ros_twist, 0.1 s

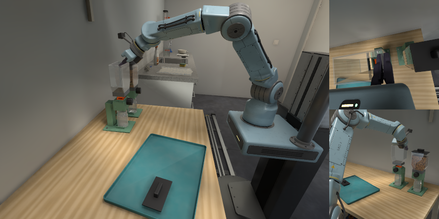R 763 85 1144, 72 0 -70, 0 -100 0, 2. Camera 483 841 1291, 9 -90 -43, -99 -11 4

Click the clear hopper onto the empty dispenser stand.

twist: {linear: {x: 0.012, y: -0.002, z: -0.060}, angular: {x: 0.00, y: 0.00, z: 0.00}}
gripper: {position: 0.000}
